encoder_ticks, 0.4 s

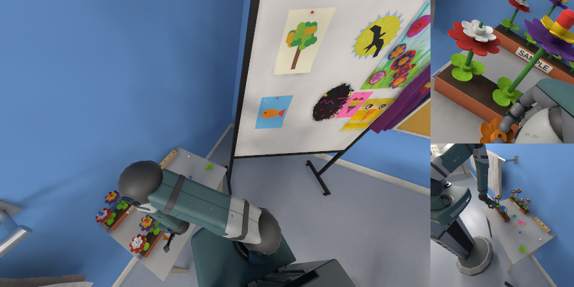R joints -58 56 134 -41 24, 234 334 85, -24 8 -97, 76 63 -14, 3, tips 18 33 106, 19 60 108, 7 44 66. Torso joints 811. Base. Camera 15 148 962, 64 -21 -74, -32 -95 0
1384,2683,3577,1577,2317,3,18,33,106,19,60,108,7,44,66,811,0,0,2048

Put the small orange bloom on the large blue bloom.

1530,2552,3606,1683,2314,0,18,35,105,19,55,107,7,45,65,811,0,0,2048
